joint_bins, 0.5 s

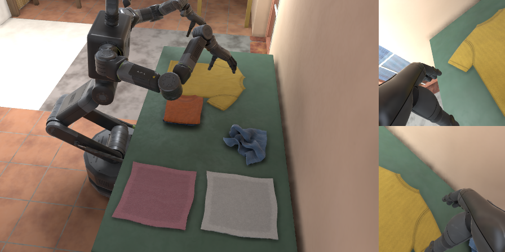R joints 93 29 -63 96 -126 96 -124, 589 -108 973, 0 0 -100, 100 0 0, 96, tips 15 -12 123, 21 106 124, 4 106 125, -13 107 122, -28 104 102. L joints 63 61 -30 123 61 -97 44, 475 295 938, 0 0 -100, -100 0 0, 96, tips 15 12 123, 21 -106 124, 4 -106 125, -13 -107 122, -28 -104 102. Torso joints 189. Base. Camera 424 -1503 1878, 1 73 -68, 100 1 2

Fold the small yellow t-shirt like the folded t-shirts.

128 130 129 130 129 128 128 255 128 128 128 128 128 128 128 128 128 128 128 128 128 128 128 129 127 128 130 128 126 129 255 128 128 128 128 128 128 128 128 128 128 128 128 128 128 128 128 145 195 103
